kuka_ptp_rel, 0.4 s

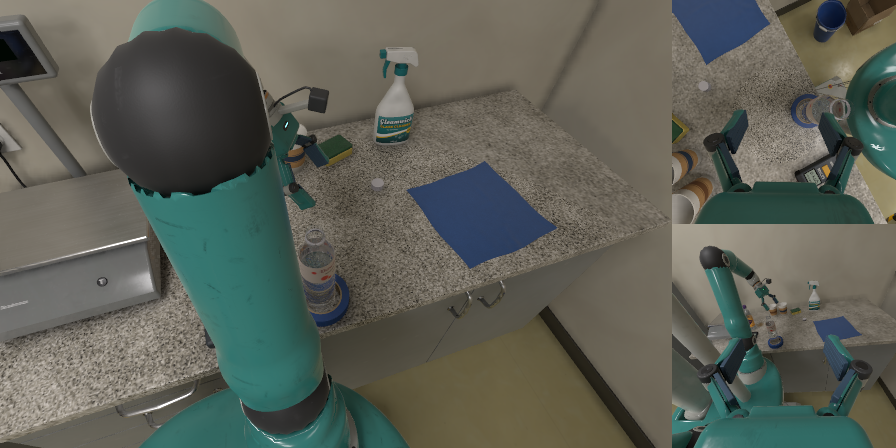R joints 9 -9 111 61 95 82, 311 -111 456, -6 99 -12, 99 5 -12, 96. L joints 88 -15 111 29 83 54, 181 469 251, 48 -28 -83, -50 -87 1, 88. Torso joints 588. Camera 84 71 659, 20 59 -78, 95 -32 0

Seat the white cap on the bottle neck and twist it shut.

R: PTP_REL {A1 0.06, A2 0.02, A3 -0.02, A4 0.00, A5 0.05, A6 -0.03}
L: PTP_REL {A1 -17.66, A2 11.63, A3 -12.44, A4 -7.22, A5 -8.01, A6 15.32}
L: GRIP(62.5)
